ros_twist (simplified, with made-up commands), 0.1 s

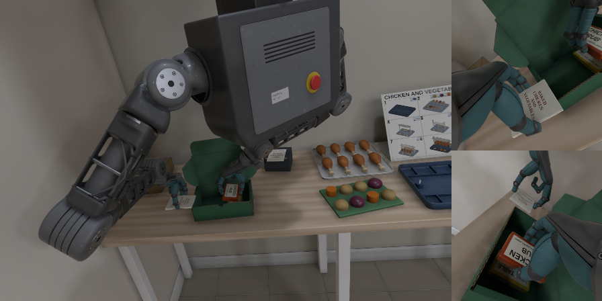R 268 17 83, 11 12 -99, 65 74 16, 53, tips 15 13 124, 23 81 125, 7 81 125, -10 43 56. L 347 197 104, -1 1 -100, -75 66 1, 69, tips 15 -5 124, 24 -89 125, 6 -89 125, -10 -40 62. Base. Camera -523 441 680, 79 -44 -42, -55 -82 -18

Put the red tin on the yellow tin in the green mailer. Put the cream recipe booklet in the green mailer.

right_twist: {linear: {x: 0.000, y: -0.002, z: -0.107}, angular: {x: -0.42, y: 0.29, z: -0.04}}
right_gripper: {position: 0.038}
right_thumb: {thumb_x: 0.000, thumb_y: 0.000, thumb_z: 0.000}
right_index: {index_x: 0.000, index_y: 0.000, index_z: 0.000}
right_middle: {middle_x: 0.000, middle_y: 0.000, middle_z: 0.000}
right_ring: {ring_x: 0.000, ring_y: 0.000, ring_z: 0.000}
left_twist: {linear: {x: 0.000, y: 0.000, z: 0.000}, angular: {x: 0.00, y: 0.00, z: 0.00}}
left_gripper: {position: 0.054}
left_thumb: {thumb_x: 0.000, thumb_y: 0.000, thumb_z: 0.000}
left_index: {index_x: 0.000, index_y: 0.000, index_z: 0.000}
left_middle: {middle_x: 0.000, middle_y: 0.000, middle_z: 0.000}
left_ring: {ring_x: 0.000, ring_y: 0.000, ring_z: 0.000}
cmd_vel: {linear: {x: 0.000, y: 0.000}, angular: {z: 0.00}}
